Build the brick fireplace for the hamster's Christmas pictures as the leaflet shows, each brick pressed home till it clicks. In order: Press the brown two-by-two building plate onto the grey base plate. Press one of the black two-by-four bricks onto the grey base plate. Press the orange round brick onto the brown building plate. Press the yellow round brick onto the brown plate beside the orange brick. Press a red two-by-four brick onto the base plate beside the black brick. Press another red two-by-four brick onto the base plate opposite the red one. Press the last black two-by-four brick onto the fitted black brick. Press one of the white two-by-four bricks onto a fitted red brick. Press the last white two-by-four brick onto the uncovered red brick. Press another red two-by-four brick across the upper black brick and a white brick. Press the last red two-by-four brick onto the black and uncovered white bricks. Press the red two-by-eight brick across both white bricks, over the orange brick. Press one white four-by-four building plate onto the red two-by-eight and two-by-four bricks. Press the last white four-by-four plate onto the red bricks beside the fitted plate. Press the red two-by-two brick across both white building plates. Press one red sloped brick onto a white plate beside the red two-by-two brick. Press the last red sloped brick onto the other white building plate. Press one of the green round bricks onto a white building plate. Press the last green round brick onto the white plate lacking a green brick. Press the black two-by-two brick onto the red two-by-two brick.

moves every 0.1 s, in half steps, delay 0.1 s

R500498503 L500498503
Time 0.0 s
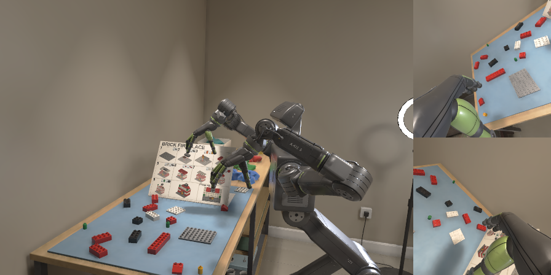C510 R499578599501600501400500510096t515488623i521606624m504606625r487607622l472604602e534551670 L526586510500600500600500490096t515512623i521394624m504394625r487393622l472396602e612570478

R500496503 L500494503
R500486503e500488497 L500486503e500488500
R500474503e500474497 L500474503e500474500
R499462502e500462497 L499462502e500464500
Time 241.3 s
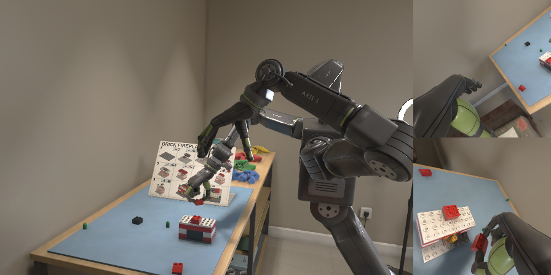C510 R498622558500600500410500457016t517525607i517567607m507545562r490543556l478542550e556536625 L517545446500600500596500472096t515512623i521394624m504394625r487393622l472396602e595530398

R490498470500464500500e486500479
R490498470500464500500e485516483
R490498470500464500500e486530489
R490498470500462500500e486542492
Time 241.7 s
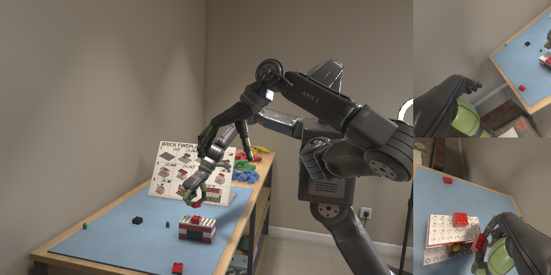C510 R495622551500600500424500435016t517525607i517567607m507545562r490543556l478542550e553536620 L517545446500600500596500472096t515512623i521394624m504394625r487393622l472396602e595530398

R490498470500462500500
R490498470500462500500
R490498470499462502500
R490498470499464502500
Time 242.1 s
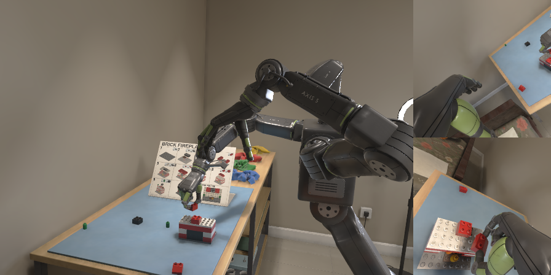C510 R492622544500600501445501416016t517525607i517567607m507545562r490543556l478542550e550546618 L517545446500600500596500472096t515512623i521394624m504394625r487393622l472396602e595530398

R492498471500464500500
R492500474500466500500
R495504481499474502500
R498508489499484502500
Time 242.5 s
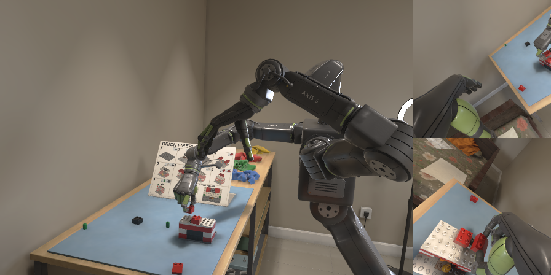C510 R490622538500600500466500406016t517525607i517567607m507545562r490543556l478542550e547556612 L517545446500600500596500472096t515512623i521394624m504394625r487393622l472396602e595530398

hold
R503500500500498500500
hold
hold
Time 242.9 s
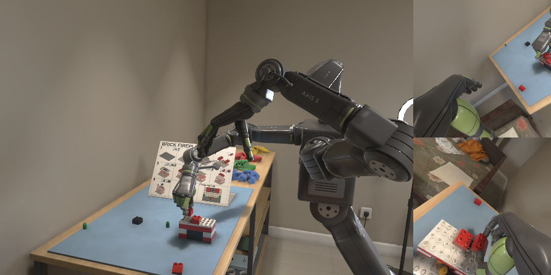C510 R489624536500600500476500403016t517525607i517567607m507545562r490543556l478542550e546558610 L517545446500600500596500472096t515512623i521394624m504394625r487393622l472396602e595530398

R502506501
R500512503500502500500
R502516501
R502518501e496502492
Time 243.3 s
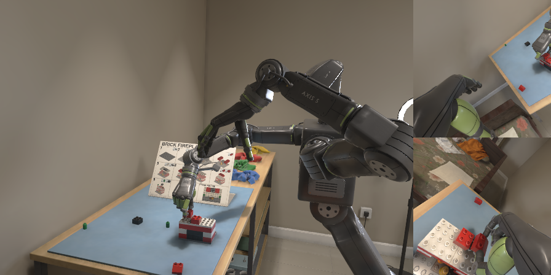C510 R489626536500600500476500403016t517525607i517567607m507545562r490543556l478542550e546559610 L517545446500600500596500472096t515512623i521394624m504394625r487393622l472396602e595530398

R504518501e496502492
R506514502e498506496
R504510501e498508496
R504506501e498508496
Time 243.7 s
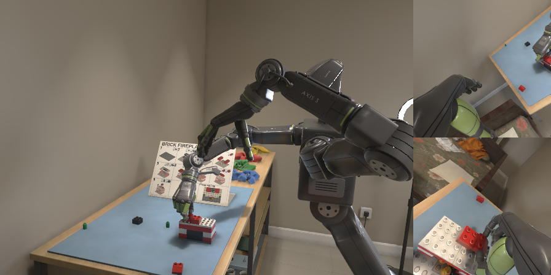C510 R489630536500600500475500403016t517525607i517567607m507545562r490543556l478542550e546560609 L517545446500600500596500472096t515512623i521394624m504394625r487393622l472396602e595530398

hold
R502500501
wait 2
R503512502t501509496i502490496m500500501r500499501l501500501
R505524504t501514494i503485493
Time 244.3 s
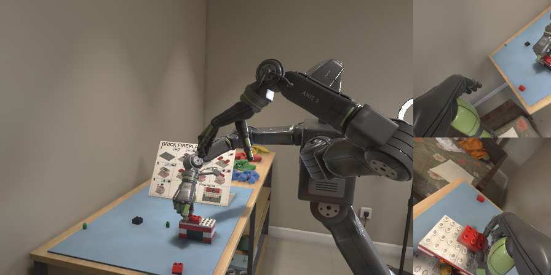C510 R489630536500600500475500403016t517525607i517567607m507545562r490543556l478542550e546561609 L517545446500600500596500472096t515512623i521394624m504394625r487393622l472396602e595530398

R506528505t501515494
R506526505i502484493r500501500
R508526506
hold
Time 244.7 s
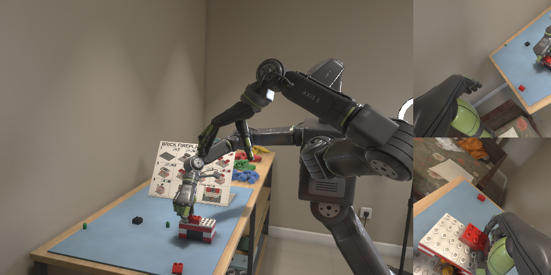C510 R489632536499600499475499403016t517525605i518568607m506545563r490543557l479542551e546563609 L517545446500600500596500472096t515512623i521394624m504394625r487393622l472396602e595530398

hold
R505516504t501511497i502487495
R503508502t501504499i501495499
R503502502t500499500i500501500
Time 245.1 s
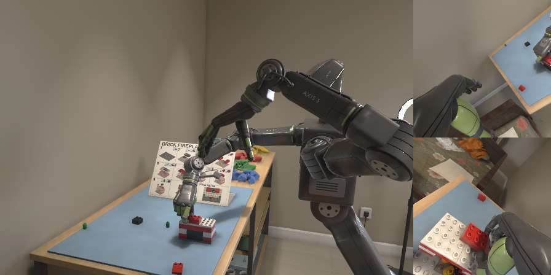C510 R489632536499600500475499403016t517525605i517568607m506545563r490543556l479542551e546563609 L517545446500600500596500472096t515512623i521394624m504394625r487393622l472396602e595530398

R502498501t500496500i500503500
R502494501i499504500
R502490501
R502486501m500499504r500499502l500499502
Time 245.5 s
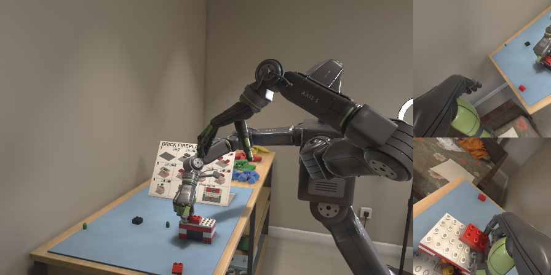C510 R489632536500600500475500403021t517522605i517571607m506545563r490543556l479542551e546563609 L517545446500600500596500472096t515512623i521394624m504394625r487393622l472396602e595530398

R503484500t500499501i500501501m500500506r500497504l500499503
R503476500m500500506r500499503
R502466501t500498501i500502500m500500506r500497504l501497504
R502452504m500499505r500498504e498466503
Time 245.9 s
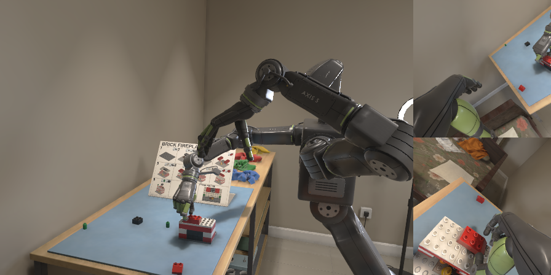C510 R489628535500600500476500403023t517521606i517573608m506545569r490541560l478541554e546561609 L517545446500600500596500472096t515512623i521394624m504394625r487393622l472396602e595530398

R502444507t499498500l501499503
R502452514r500500502l500500502
R503470520i500501500m500500501r500500502
R501482516l500500501
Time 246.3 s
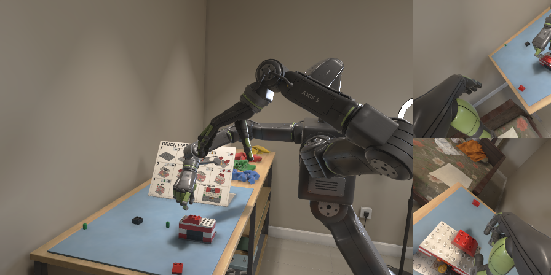C510 R489618538500600500475500403025t516519606i517574607m506544574r490539564l479538558e546555611 L517545446500600500596500472096t515512623i521394624m504394625r487393622l472396602e595529397

R502494507r500501501l500501501
Rr500501501
hold
hold
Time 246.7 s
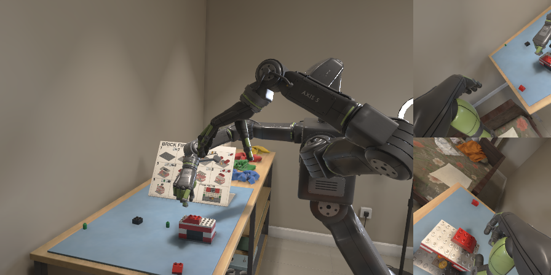C510 R489617539500600500475500403026t516518606i517575607m506544574r490540566l479539559e547554613 L517545446500600500596500472096t515512623i521394624m504394625r487393622l472396602e595529398

hold
B500499502
B502497510
B504493522
B506490533
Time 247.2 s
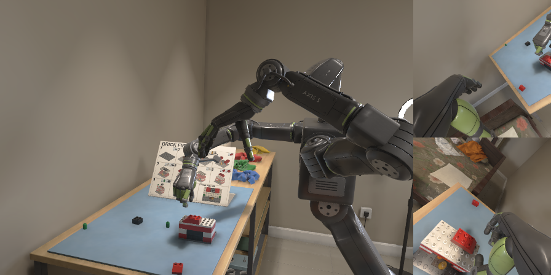C510 R489617538500600500477500403026t516518606i517575607m506544574r490540566l479539559e546554613 L518545445500600500596500473096t515512623i521394624m504394625r487393622l472396602e596529398

B508487543
B510484552
B512481560
B513479567
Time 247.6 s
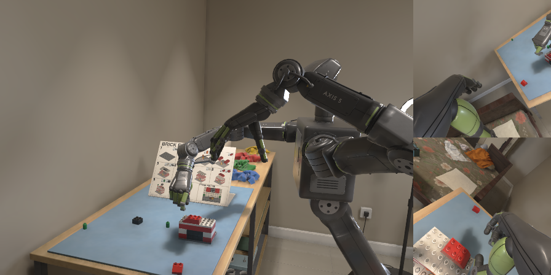C510 R486617529500600500489500401026t516518606i517575607m506544574r490540566l479539559e534554610 L526545440500600500599500485096t515512623i521394624m504394625r487393622l472396602e610529403

B514478572
B515477576
B516476578
B516476579
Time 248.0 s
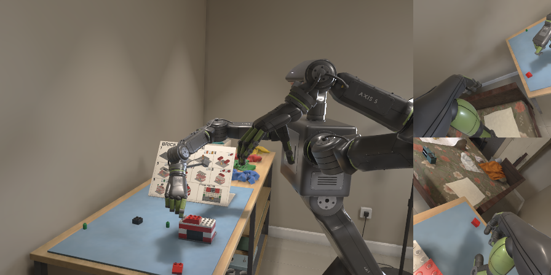C510 R484617515500600500507500400026t516518606i517575607m506544574r490540566l479539559e513554602 L540545435500600500600500504096t515512623i521394624m504394625r487393622l472396602e632529416

B515477577
B514478574
B513479569
B512481563
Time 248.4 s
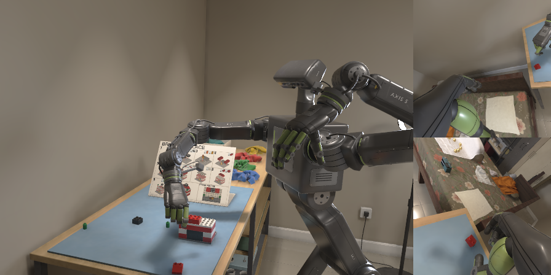C510 R486617494500600500533500406026t516518606i517575607m506544574r490540566l479539559e494554587 L561545432500600500595500530096t515512623i521394624m504394625r487393622l472396602e653529435

B511483556
B509485547
B507488538
B505491528
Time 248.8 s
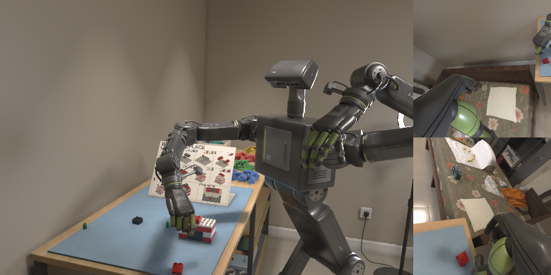C510 R490617483500600500548500412026t516518606i517575607m506544574r490540566l479539559e482554575 L573545433500600500590500544096t515512623i521394624m504394625r487393622l472396602e665529452

B503495516
hold
hold
hold
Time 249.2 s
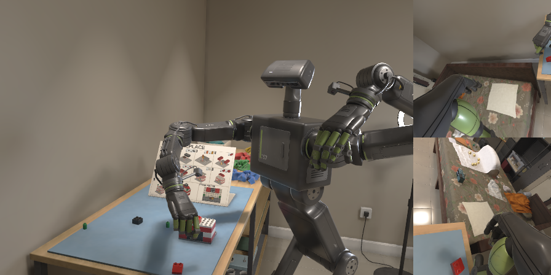C510 R492617477500600500554500416026t516518606i517575607m506544574r490540566l479539559e478554570 L579545434500600500586500551096t515512623i521394624m504394625r487393622l472396602e668529458

hold
hold
R496494505500502500500
R495492506500508500500
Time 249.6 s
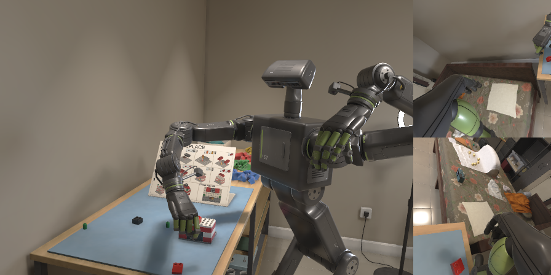C510 R492617477500600500554500416026t516518606i517575607m506544574r490540566l479539559e478554570 L579545434500600500586500551096t515512623i521394624m504394625r487393622l472396602e668529458

R495498506500518500500
R495506506499530502500
R495510506499536502500
R497512508500538500500
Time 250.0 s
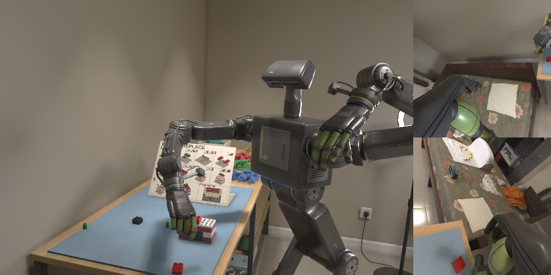C510 R491618478500600500542500409026t516518606i517575607m506544574r490540566l479539559e477552573 L579545434500600500586500551096t515512623i521394624m504394625r487393622l472396602e668529458

R495512506500538500500e504458495
R496512505500538500500
R496510505499538502500
R496512505497538500500e506476492
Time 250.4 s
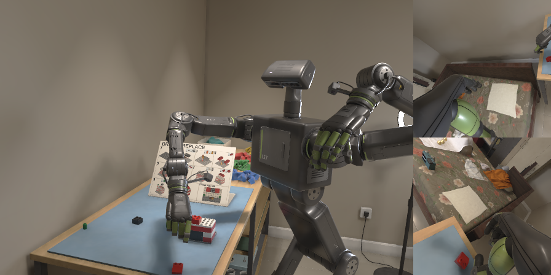C510 R490621479500600500515500401026t516518606i517575607m506544574r490540566l479539559e478543572 L579545434500600500586500551096t515512623i521394624m504394625r487393622l472396602e668529458

R495512506498538499500e502498494
R495514506500540500500e498516499
R494510505499540502500e495532504
R496512505500540500500e496532502
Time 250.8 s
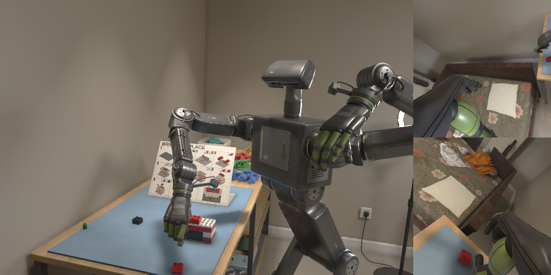C510 R489624480500600500487500401026t516518606i517575607m506544574r490540566l479539559e478541571 L579545434500600500586500551096t515512623i521394624m504394625r487393622l472396602e668529458

R494510505500538500500e500522493
R496512505499538502500e503516490
R496512505499538502500
R498514506500538500500
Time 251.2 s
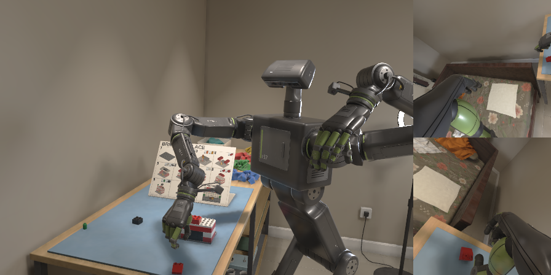C510 R488626480500600500463500407026t516518606i517575607m506544574r490540566l479539559e478547571 L579545434500600500586500551096t515512623i521394624m504394625r487393622l472396602e668529458

R496512505500538500500
R495512506500538500500
R495512506499538502500
R498512506499538502500
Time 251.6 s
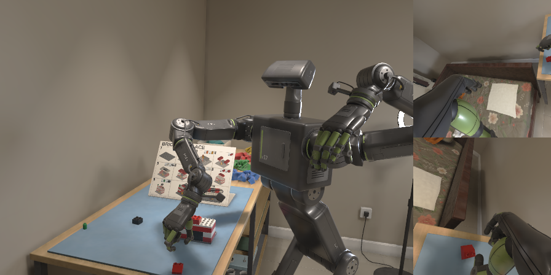C510 R487630481500600500435500424026t516518606i517575607m506544574r490540566l479539559e479551568 L579545434500600500586500551096t515512623i521394624m504394625r487393622l472396602e668529458

R498512506500538500500e513512473
R496512505500538500500
R495512506500536500500
R495512506500536500500
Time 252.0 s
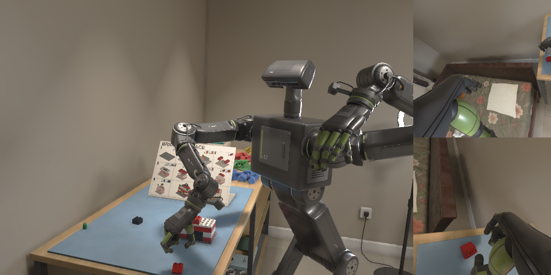C510 R486633482500600500418500443026t516518606i517575607m506544574r490540566l479539559e482555563 L579545434500600500586500551096t515512623i521394624m504394625r487393622l472396602e668529458

R497514508500538500500
R498512506499538502500
R498512506499538502500e519516472
R496512505500536500500
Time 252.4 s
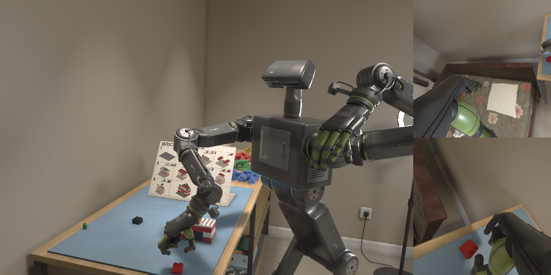C510 R485637483500600500404500471026t516518606i517575607m506544574r490540566l479539559e485560558 L579545434500600500586500551096t515512623i521394624m504394625r487393622l472396602e668529458

R496512505500536500500e519528479
R498512506500534500500e518542486
R499512504500524500500e516538489
R499512504500516500500e512528494
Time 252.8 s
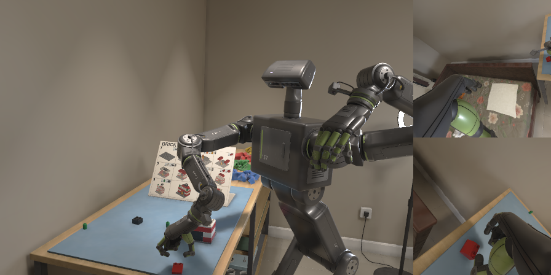C510 R484639483500600500400500498026t516518606i517575607m506544574r490540566l479539559e488565554 L579545434500600500586500551096t515512623i521394624m504394625r487393622l472396602e668529458

R500506503
hold
hold
R506514502500498500500e507520498
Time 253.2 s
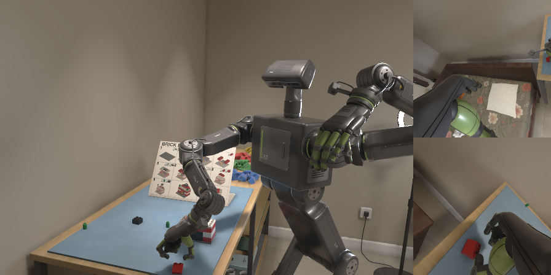C510 R484641483500600500400500505026t516518606i517575607m506544574r490540566l479539559e490569553 L579545434500600500586500551096t515512623i521394624m504394625r487393622l472396602e668529458

R510530500500496500500e512540501
R508534499e515546504
R503526502e512538504
R502514504e508522503
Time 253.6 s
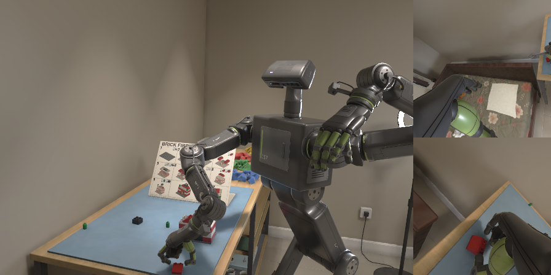C510 R485646483500600501400500503026t516518606i517575607m506544574r490540566l479539559e492576554 L579545434500600500586500551096t515512623i521394624m504394625r487393622l472396602e668529458

hold
R499498502
Rt501505500i500495500
hold
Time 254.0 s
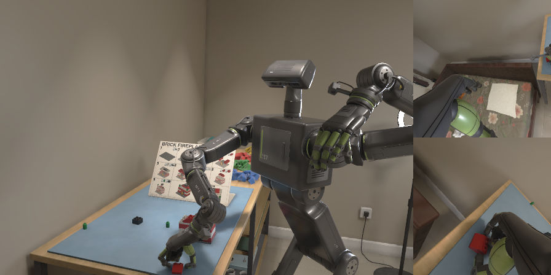C510 R486649483500600500400500503026t516518606i517575607m506544574r490540566l479539559e492578554 L579545434500600500586500551096t515512623i521394624m504394625r487393622l472396602e668529458

hold
Ri500495500
hold
Rt500502500i500495500
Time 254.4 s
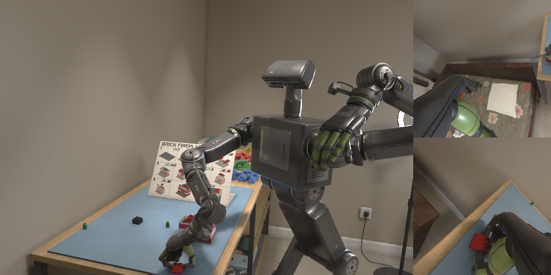C510 R485649483500600500400500503018t517523606i517570607m506544574r490540566l479539559e492578554 L579545434500600500586500551096t515512623i521394624m504394625r487393622l472396602e668529458

Rt500499500i500499500
Rt500502499i500498499m500500498r500500499l500500499
Rt500505498i501496498m500500497r500500497l501500497
Ri501495498m500500497
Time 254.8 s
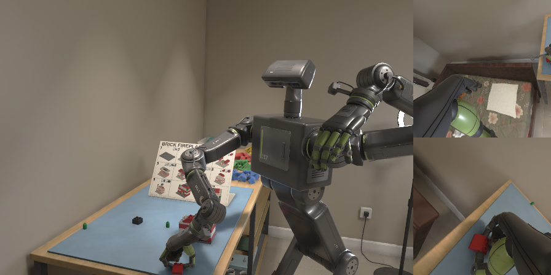C510 R486649483500600500400500503017t517524606i517567608m507544573r490540565l479539559e492578554 L579545434500600500586500551096t515512623i521394624m504394625r487393622l472396602e668529458

Rt500506499i501493498m500500497r500500497
Rm500500497r500500497l500500498
Rm500500497l500500498
Rt501506498m500500497r500500497l500501498
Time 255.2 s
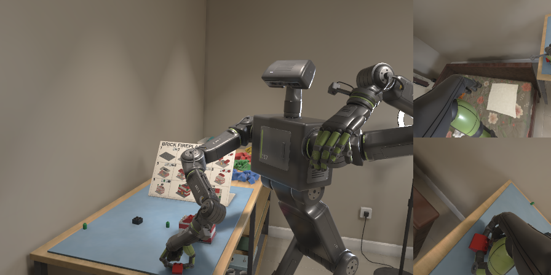C510 R486649483500600500400500503016t517525607i517567608m507544569r491540561l479539555e492578554 L579545434500600500586500551096t515512623i521394624m504394625r487393622l472396602e668529458

hold
R500496503m500500497r500501497l500501498
R502482504499496502500e496504509
R504466505500490500500m500500497l500501498e489504517
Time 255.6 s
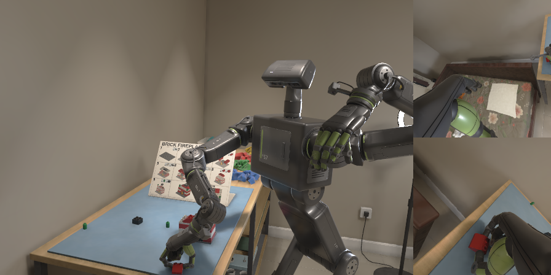C510 R486648483500600500400500503016t517525607i517567608m507544566r491541558l479540553e492578554 L579545434500600500586500551096t515512623i521394624m504394625r487393622l472396602e668529458

R505458514500480500500m500501498r499501498
R507452523500470500500
R512454534500464500500
R516458542500462500500r500502499l500501499
